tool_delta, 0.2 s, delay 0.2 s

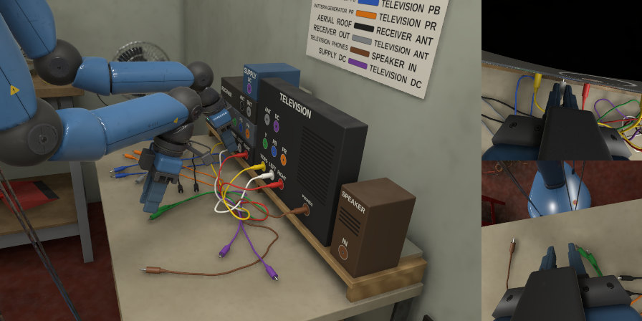R -173 456 734, -32 94 -14, -39 0 92, 27. L -6 445 1033, 39 90 17, 39 0 -92, 11. Base. Camera 1308, 2 43 90, 100 -5 0

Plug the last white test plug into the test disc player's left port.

R498500500 L515499504500503500490
